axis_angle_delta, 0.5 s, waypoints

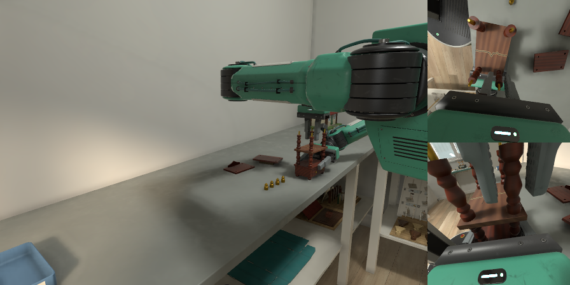R 467 -73 44, -17 95 -26, 98 17 0, 72. L 499 -115 138, 0 0 -100, 99 17 0, 26. Base. Camera -189 743 371, 83 -50 -23, -52 -85 -3

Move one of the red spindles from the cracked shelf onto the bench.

right position: 0.0 -0.1 -0.4; rotation: 0.95 0.26 -0.16 0.6; gripper: 6.2
left position: 0.0 0.0 1.0; gripper: 0.0
base: 0.0 0.0 0.0
